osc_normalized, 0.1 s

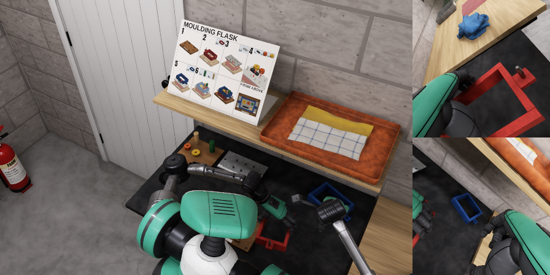R 405 -223 1083, -1 1 -100, 99 16 -1, 32, tips 15 14 124, 15 79 125, 6 44 74, -10 40 66, -21 39 60. L 402 -53 902, 0 1 -100, -25 97 1, 96, tips 15 8 123, 21 -116 117, 4 -116 119, -12 -115 117, -28 -110 97. Base. Camera -364 -398 2186, 54 46 -70, 61 -79 -4

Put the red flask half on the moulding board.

[-0.001, 0.002, 0.001, 0.000, 0.000, 0.000, 0.34, 0.000, 0.000, 0.000, 0.000, 0.000, 0.000, 0.000, 0.000, 0.000, 0.000, 0.000, 0.000, 0.000, 0.000, 0.000, 0.000, 0.000, 0.000, 0.000, 0.000, 0.000, -0.96, 0.000, 0.000, 0.000, 0.000, 0.000, 0.000, 0.000, 0.000, 0.000, 0.000, 0.000, 0.000, 0.000, 0.000, 0.000, -0.066, 0.116, 0.023]
